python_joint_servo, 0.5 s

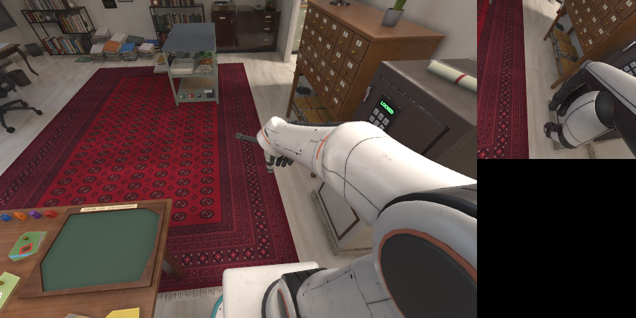R joints -4 -10 135 -51 34 58, 519 -24 216, 0 1 -100, 86 -50 0, 23, tips 21 44 176, 30 89 178, 5 89 178, -17 90 172, -39 92 155. Torso joints 504. Base. Camera 20 150 802, 68 -5 -73, -8 -100 0
arm.servo_j([-0.066, -0.181, 2.363, -0.882, 0.601, 1.006])
arm.gripper.move(0.023)
arm.move_thumb(0.021, 0.044, 0.176)
arm.move_index(0.030, 0.089, 0.178)
arm.move_middle(0.005, 0.089, 0.178)
arm.move_ring(-0.017, 0.090, 0.172)
arm.move_little(-0.039, 0.092, 0.155)
torso.move(0.504)
base.move(0.000, 0.000, 0.000)

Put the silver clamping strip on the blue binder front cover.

arm.servo_j([-0.063, -0.131, 2.331, -0.884, 0.593, 1.011])
arm.move_thumb(0.021, 0.044, 0.177)
arm.move_index(0.030, 0.088, 0.178)
base.move(0.156, 0.000, 0.000)
